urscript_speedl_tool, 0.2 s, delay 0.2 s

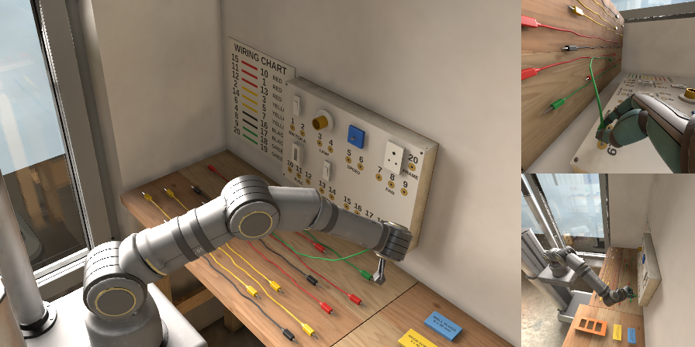R 275 863 973, 53 71 47, -66 0 75, 1, tips 13 31 105, 14 50 106, 6 38 52. Base. Camera 993, 0 57 82, 100 0 0

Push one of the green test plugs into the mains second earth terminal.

speedl(in_tool([-0.005, 0.003, -0.001, 0.00, 0.00, 0.00]), a=5)
rq_move(255)
set_thumb([0.004, 0.006, -0.004])
set_index([0.003, -0.013, -0.009])
set_middle([0.000, 0.000, 0.000])
set_base([0.000, 0.000, 0.00])
